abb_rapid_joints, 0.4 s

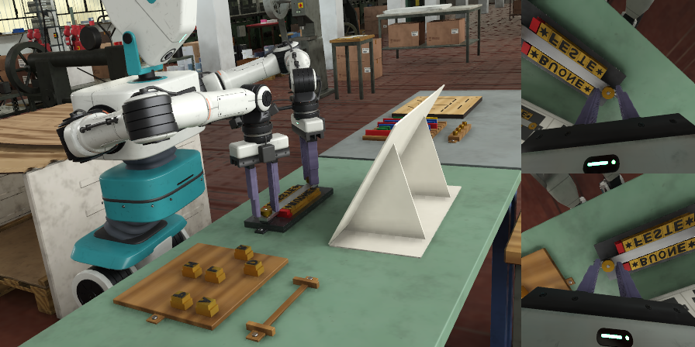R joints 105 27 -98 109 -78 85 -61, 392 -72 38, 0 0 -100, 62 79 0, 38. L joints 108 40 -104 109 102 -84 104, 424 161 37, 0 0 -100, -60 80 0, 38. Torso joints 287. Camera 908 -1158 496, -41 86 -30, 91 40 -10
T_ROB_R: MoveAbsJ [104.6,26.9,-98.1,109.3,-77.9,84.7,-60.9], vmax, fine, tool0;
T_ROB_R: g_MoveTo 38.0;
T_ROB_L: MoveAbsJ [108.2,40.2,-104.1,109.3,102.3,-83.7,103.6], vmax, fine, tool0;
T_ROB_L: g_MoveTo 38.0;
Set_torso [287.1];

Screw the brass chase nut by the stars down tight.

T_ROB_R: MoveAbsJ [104.6,26.9,-98.1,109.3,-77.9,84.6,-60.8], vmax, fine, tool0;
T_ROB_R: g_MoveTo 18.0;
T_ROB_L: MoveAbsJ [108.2,40.2,-104.2,109.1,102.4,-83.7,105.2], vmax, fine, tool0;
T_ROB_L: g_MoveTo 18.0;
